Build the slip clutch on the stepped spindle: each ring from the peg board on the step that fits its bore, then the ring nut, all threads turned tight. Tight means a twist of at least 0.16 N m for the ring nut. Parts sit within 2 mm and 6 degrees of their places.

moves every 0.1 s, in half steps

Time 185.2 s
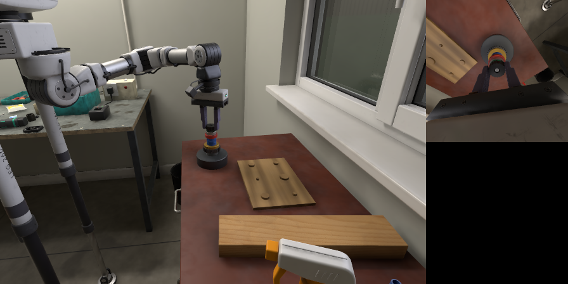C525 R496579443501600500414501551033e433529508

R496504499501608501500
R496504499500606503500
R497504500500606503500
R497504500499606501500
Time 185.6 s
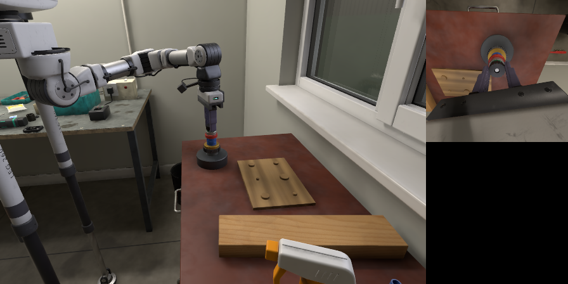C525 R496579443500600500475500597033e433531508

R497504500500606500500
R497504500501602501500
R497504500501588501500
R497504500500570500510
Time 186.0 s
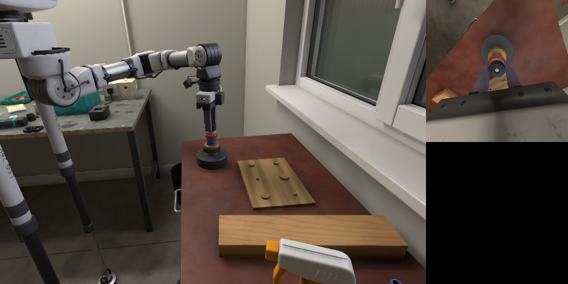C525 R496579443500600500542500591033e434533508

R497504500500542500500
hold
hold
hold
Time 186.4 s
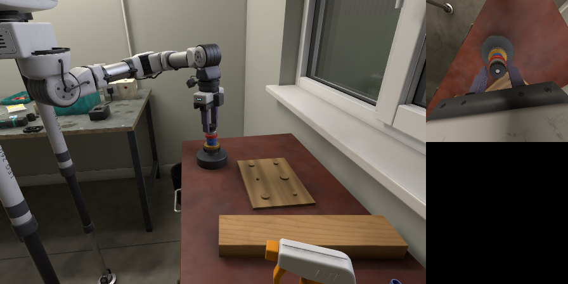C525 R495580443500600500552500585043e433534508

hold
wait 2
R500500500500474500500
R500500500500444500500
R500500500500418500500e499498501
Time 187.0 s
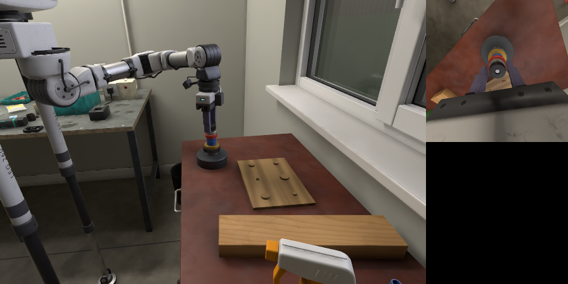C525 R495580443500600500527500596043e433533508

R500500500500400500500
R500500500500394500500
R500500500500392500500
R501500499499392501500
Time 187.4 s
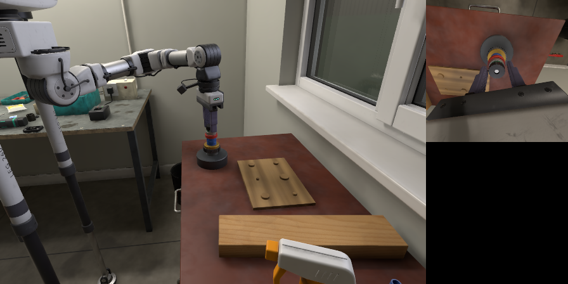C525 R495580443500600500451500587043e433531508

R501500499499390501500
R501500499500390500500e501494499
R500498500500392500500
R500500500500392500500
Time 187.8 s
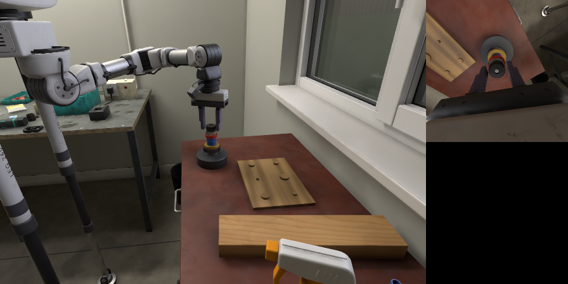C525 R496580443500600500403500525043e433529508

R500500500500392500500
R501500499500392500500
R500500500500392500500
R500500500500390500500
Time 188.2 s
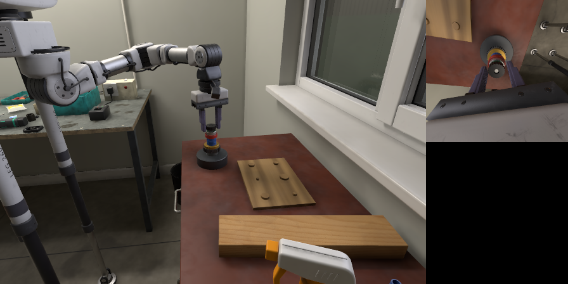C525 R496580443500600500415500448043e433526507

R500500500500390500500
R501500501500392500500e497490500
R501500501500392500500
R500500500500392500500
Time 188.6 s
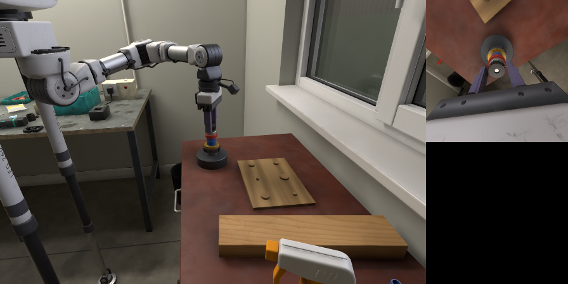C525 R496580443500600500479500402043e432523507

R500500500500392500500
R500500500500392500500
R500500500500390500500
R500500500500390500500
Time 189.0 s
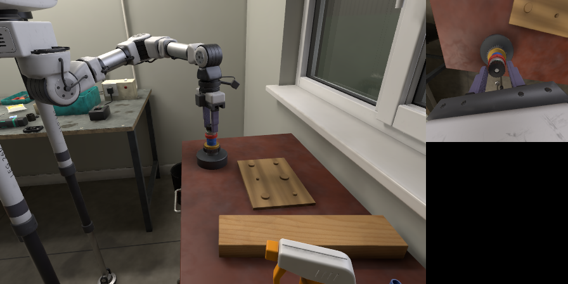C525 R496580443500600500556500417043e432518506

R500500500500392500500e497482497
R497500500500392500500
R499500499500394500500
R500498500500410500500
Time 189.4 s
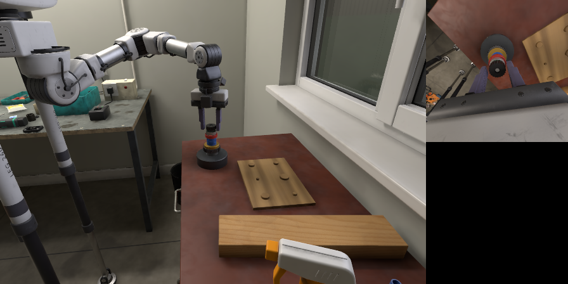C525 R496580443500600500598500481043e431513506

R500498500500430500481
R500500500500460500500
R500500500500486500500
hold
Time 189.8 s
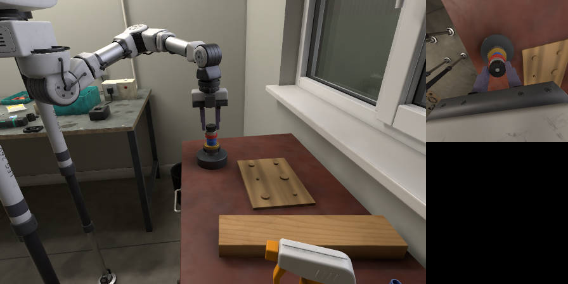C525 R496580443500600500600500506033e430510505

R500500500500500500500
R499500499
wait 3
R499500499500528500500
R499500499500558500500
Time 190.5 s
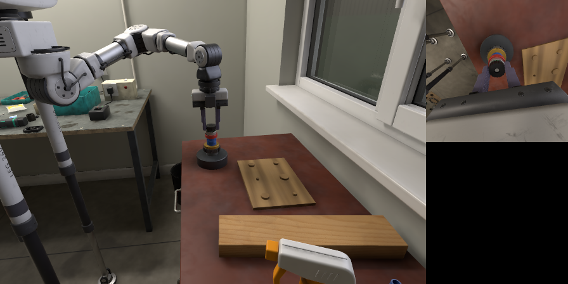C525 R496580443500600500600500499033e430511505

R499500499500582500500e506530505
R499500499500600500500
R499500499500608500500
R499500499500610500500
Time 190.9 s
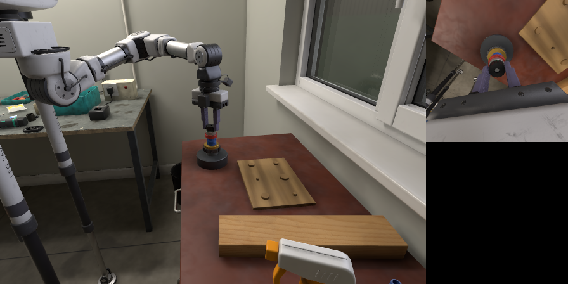C525 R496580443500600500577500436033e431516506

R499500499500610500500
R499500499500610500500
R499500499500610500500
R499500499500610500500
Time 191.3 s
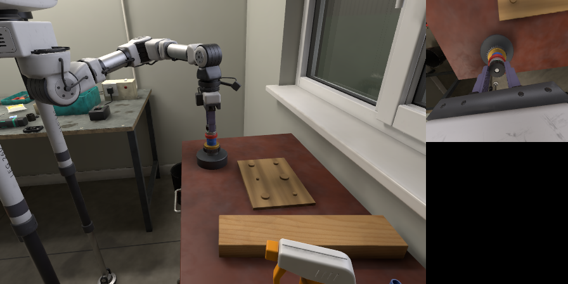C525 R496580443500600500507500400033e432520507

R499500499500610500500
R499500499500610500500
R499500499500610500500
R499500499500610500500
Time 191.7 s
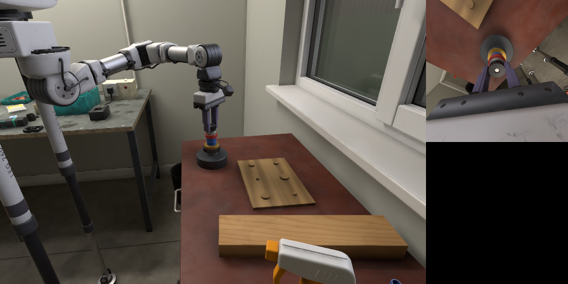C525 R496580443500600500433500426033e432524507

R499500499500610500500
R499500499500610500500
R499500499500610500500
R499500499500610500500
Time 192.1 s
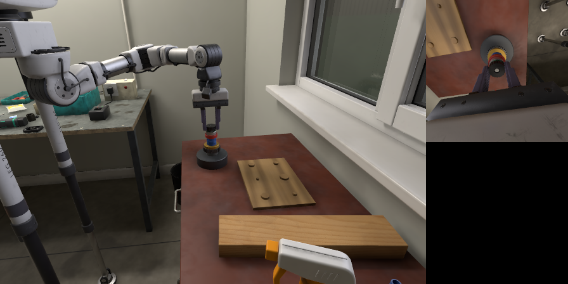C525 R496580443500600500400500497033e433527508

R499500499500610500500
R499500499500610500500
R499500499500610500500e500520503
R499502499500610500500
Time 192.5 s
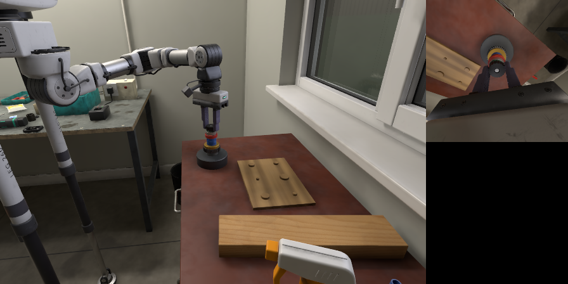C525 R496580443500600500428500570033e433530508

R499502499500610500500
R499502499500610500500
R497502500500610500500
R497502500500608500500
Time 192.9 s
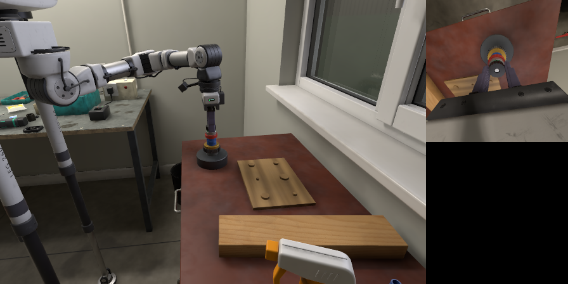C525 R496580443500600500501500600033e434532508

R497502500500592500500
R497502500500572500511
R497500500500542500500
hold
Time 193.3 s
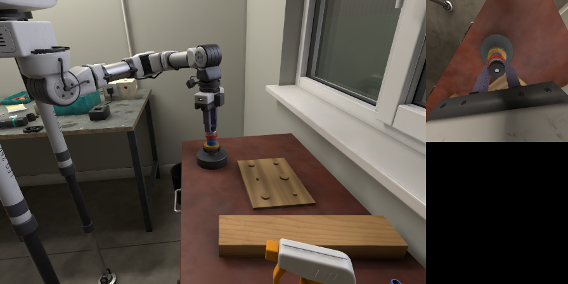C525 R496580443501600500551500586034e434533508

hold
hold
hold
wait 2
R500500500500474500500
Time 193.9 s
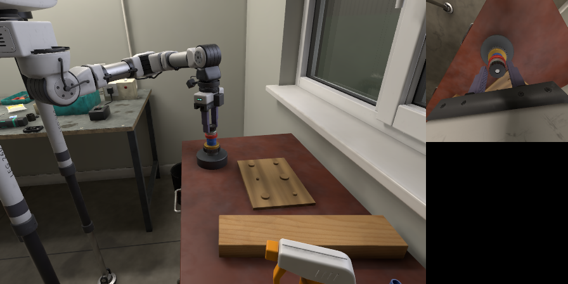C525 R496580443501600500550500587044e433534508

R500502500499444501500
R500500500499418501500e501498499
R500500500500402500500
R500500500500394500500
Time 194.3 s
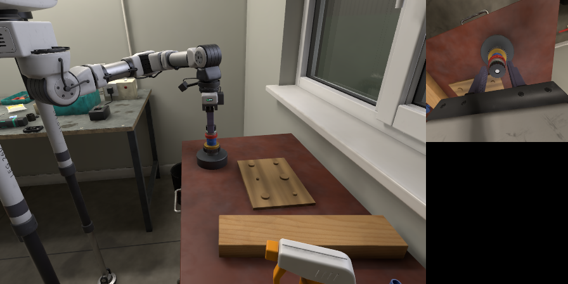C525 R496580443500600500489500599044e433533508

R500500500500390500500
R500500500500390500500e501496499
R500500500500392500500
R500500500500392500500
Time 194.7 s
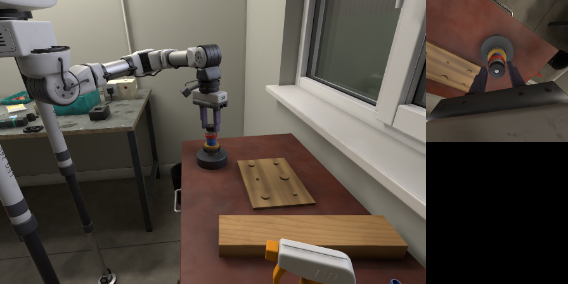C525 R496580443500600500420500561044e433531508

R500500500500390500500
R500500500499390501500
R500500500499392501500
R500500500500392500500
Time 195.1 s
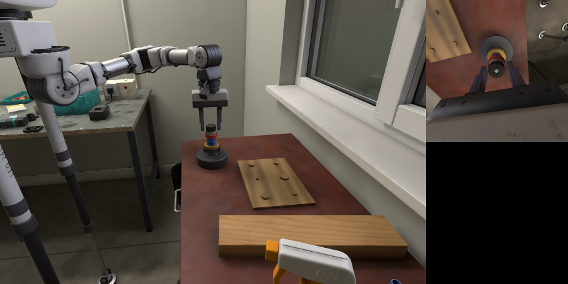C525 R496580443500600500401500484044e433528508

R500500500500392500500
R500500500500392500500
R500500500500390500500
R500500500500390500500e499490499
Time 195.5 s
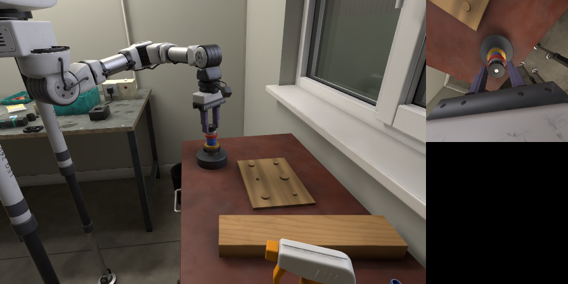C525 R496580443500600500443500418044e432524507

R500500500500392500500
R500498500500392500500
R500498500500392500500
R500500500500392500500
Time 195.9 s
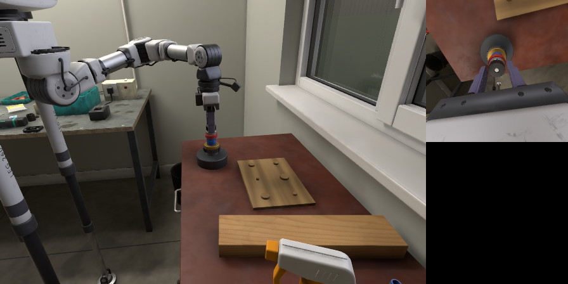C525 R496580443500600500520500402044e432521507

R500500500500392500500
R500500500500390500500
R501500499500390500500e498482496
R500500500500392500500
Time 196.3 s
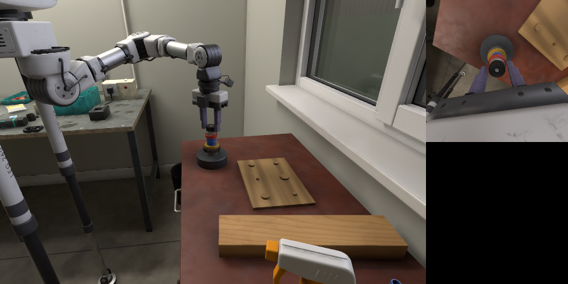C525 R496580443500600500585500447044e431516506

R500500500500396500500
R500500500500410500500
R500500500500430500480
R500500500500458500500
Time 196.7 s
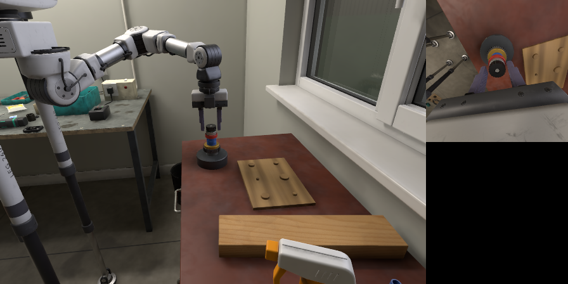C525 R496580443500600500600500504044e431512505

hold
hold
hold
R499500499
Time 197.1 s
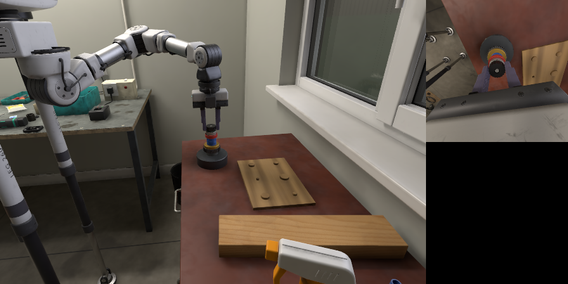C525 R496580443501600500600499507033e430511505

hold
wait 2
R499500499500526500500
R499500499500556500500e503522506
R499500499500584500500
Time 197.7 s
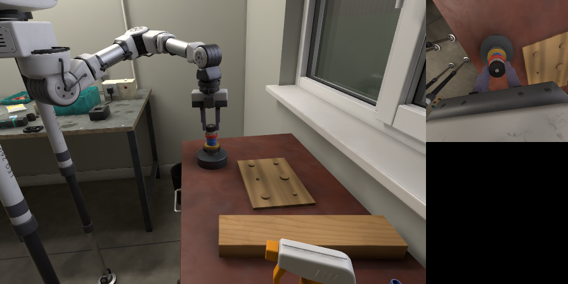C525 R496580443501600500599499488033e431513506

R499500499500602500500
R499500499500608500500
R499500499500610500500
R499500499500610500500
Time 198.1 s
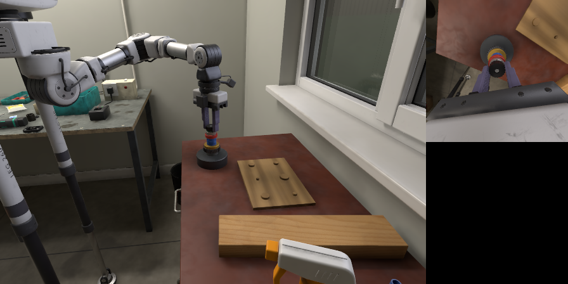C525 R496580443501600500563500423033e431518507

R499500499500612500500
R499500499500612500500
R499500499501610501500
R499500499501610501500
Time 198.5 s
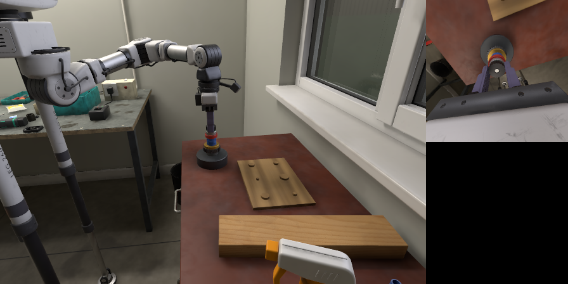C525 R496580443500600500488500401033e432522507

R500500500500610500500
R500500500500610500500
R499500499500610500500e503526503
R499500499499610501500
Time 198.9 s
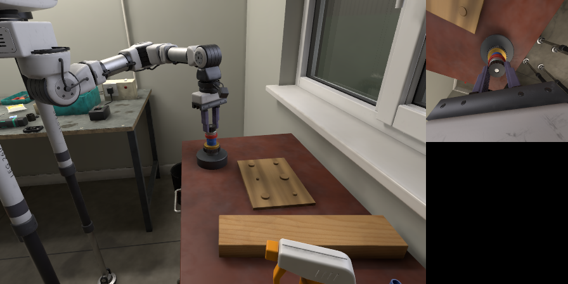C525 R496580443500600500420501440033e432526508

R500500497499610501500
R499500499500610500500
R499500499500608500500
R499500499500608500500
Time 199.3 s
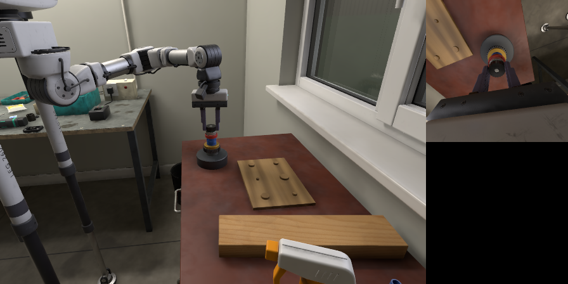C525 R496580443500600500401500517033e433529508

R497500497500610500500
R497500497500610500500
R497500497500610500500
R497500497500610500500
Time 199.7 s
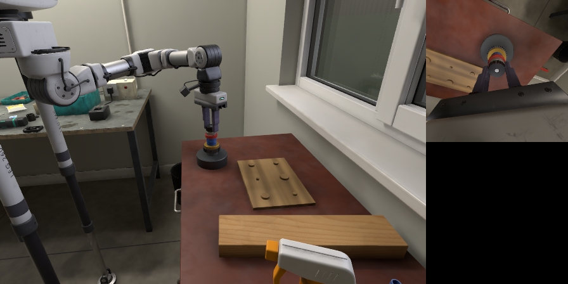C525 R496580443501600500444500583033e433531508

R496500499500608500500
R496500499501608501500
R496500499501606501500
R497500500500592503500
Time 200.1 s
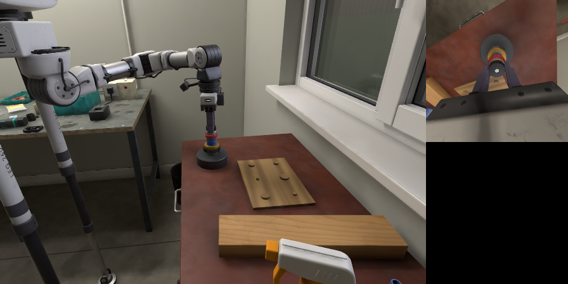C525 R496580443501600500520500598033e433533508

R497500500500572503510
R497500500500542500500
hold
hold
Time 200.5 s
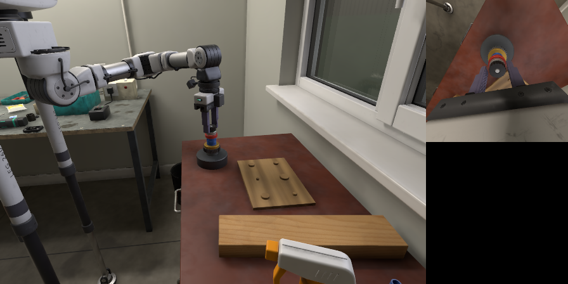C525 R496580443501600500552500585043e433534508

hold
hold
hold
R500500500500474500500e500504500
R500500500500444500500
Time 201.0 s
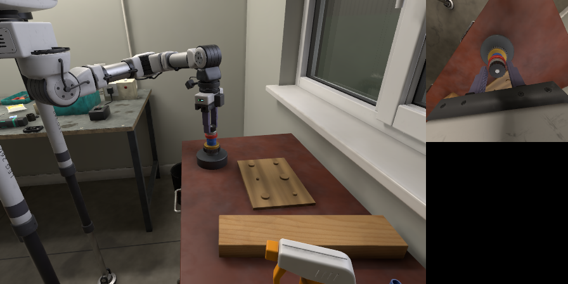C525 R496580443500600500540500592043e434534508

R500500500500416500500
R500500500500400500500
R500500500500392500500
R500500500499390501500e500496500
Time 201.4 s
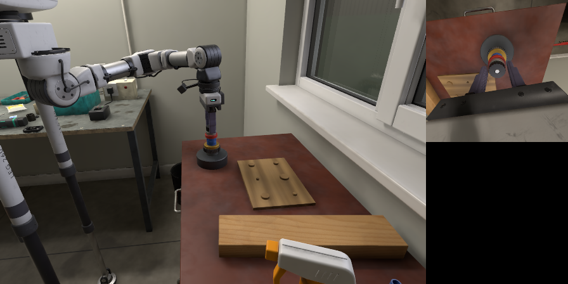C525 R496580443501600500468500595043e433532508

R500500500499390501500
R500500500500392500500
R500500500500392500500
R500500500500390500500
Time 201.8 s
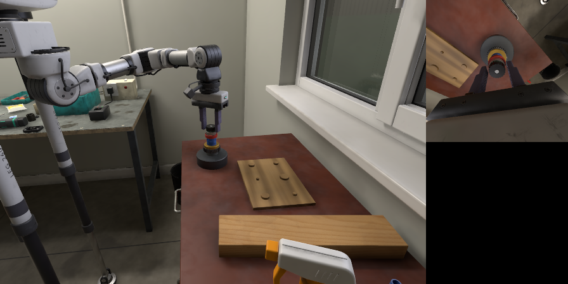C525 R496580443500600500410500543043e433530508

R500500500500390500500
R500500500500390500500e500496500
R500500500500390500500
R500500500500392500500
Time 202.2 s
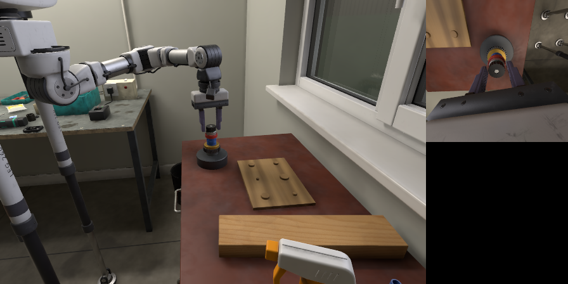C525 R496580443500600500407500463043e433528508

R500500500500392500500
R500500500500390500500
R500500500500390500500
R500500500500390500500
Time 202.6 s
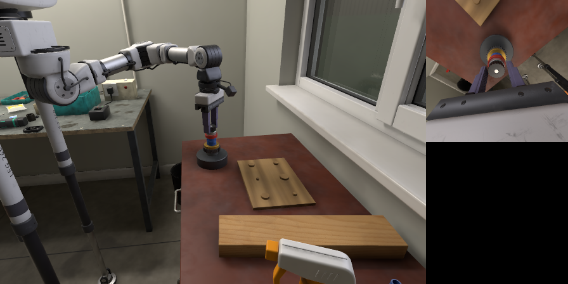C525 R496580443500600500462500407043e433524507

R500500500500392500500
R500500500500392500500
R500500500500390500500
R500500500500390500500e496484499
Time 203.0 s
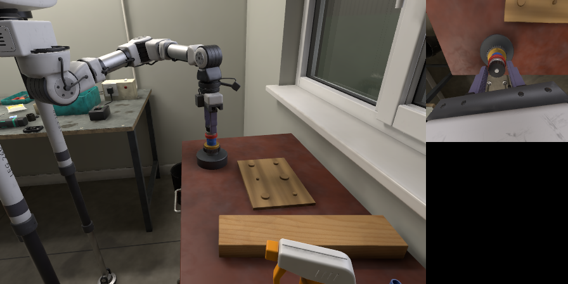C525 R496580443500600500541500409043e432520507

R500500500500390500500
R500500500500392500500
R500498500500392500500
R500500500500394500500e500482494
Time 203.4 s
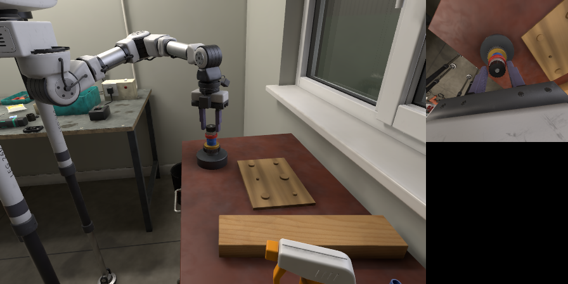C525 R496580443500600500594500467043e431516506

R500500500500408500500
R499500499500428500481
R500500500500460500500
R500500500500486500500
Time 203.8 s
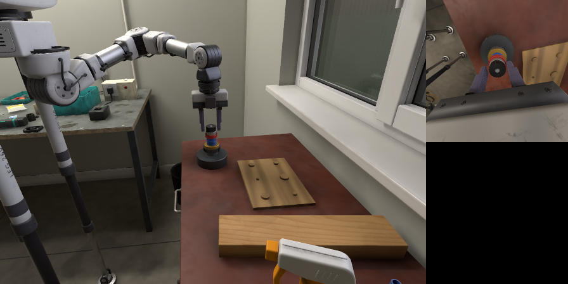C525 R496580443500600500600500509043e431513505

hold
hold
hold
hold
hold
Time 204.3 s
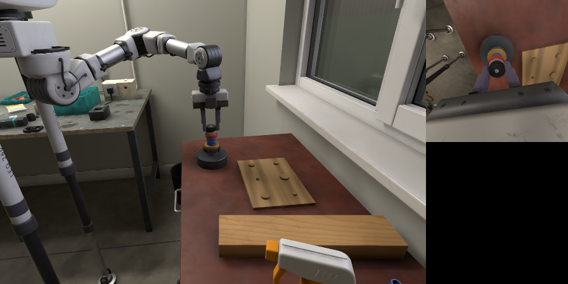C525 R496580443500600500600500510033e431512505

R499500499500528500500
R499500499500558500500
R499500499500584500500
R499500499500600500500
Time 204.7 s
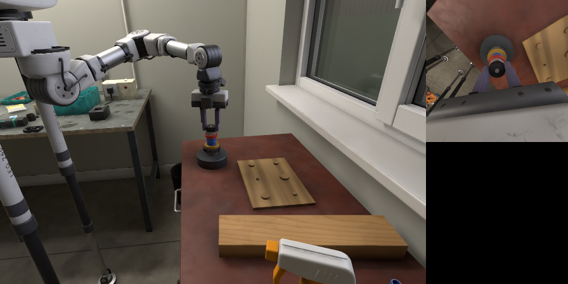C525 R496580443500600500594500465033e431515506

R499500499500610500500
R499500499500612500500
R499500499500612500500e504528504
R499500499500612500500
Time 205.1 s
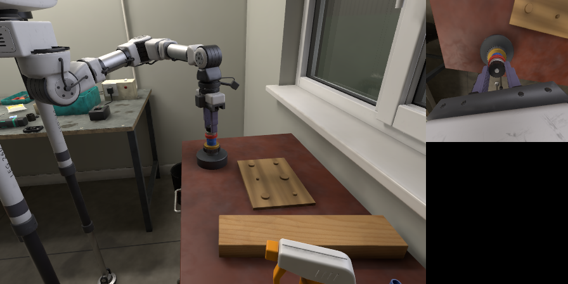C525 R496580443500600500539500408033e432520507

R499500499500610500500
R499500499500610500500
R499500499500612500500
R499500499500612500500
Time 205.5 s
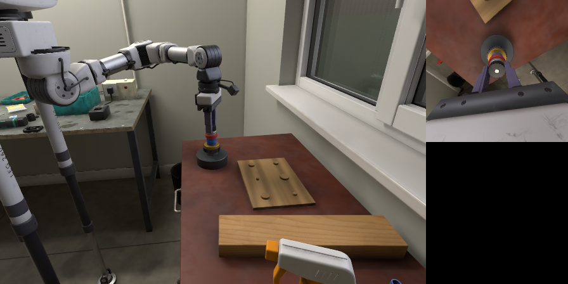C525 R496581443500600500460500408033e432523507

R499500499500612500500
R499500499500610500500
R499500499500610500500
R499500499500612500500
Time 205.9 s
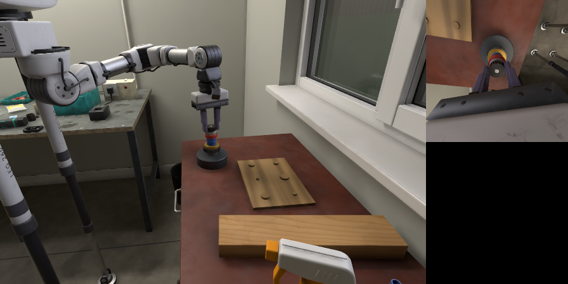C525 R496581443500600500406500466033e433527508

R499500499500612500500e501518501
R499500499500612500500
R499500499500610500500
R499500499500610500500
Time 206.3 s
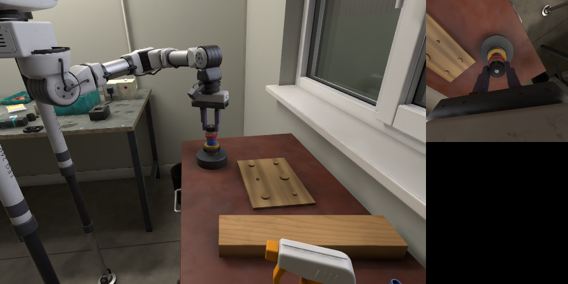C525 R496581443500600500410500544033e433530508

R499500499500612500500
R499500499500612500500
R499500499500610500500
R499500499500610500500
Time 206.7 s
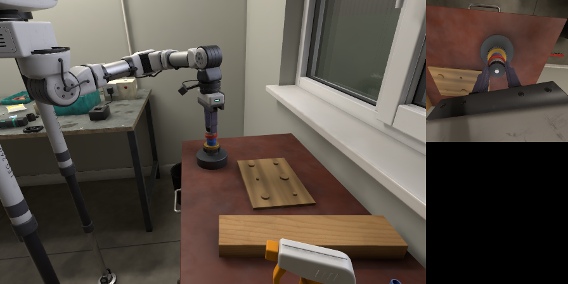C525 R496581443500600500471500596033e433532508

R497500500500612500500
R497500500500608500500
R497500500500592500500
R497500500500572500510e500512500
